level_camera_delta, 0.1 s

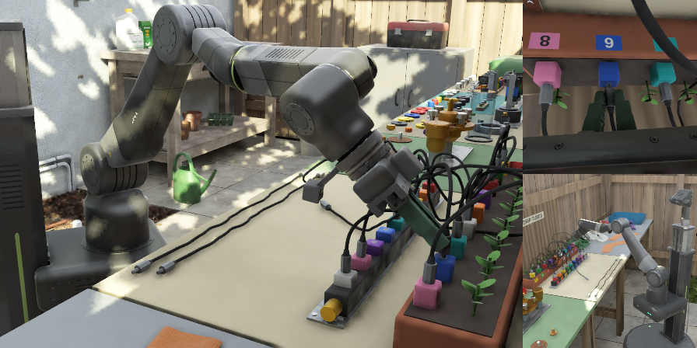R 223 278 678, 68 70 -23, 32 0 95, 12. Base. Camera 405, 0 28 96, 100 -1 0

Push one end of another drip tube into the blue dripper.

R500521501501500501488 B500500500
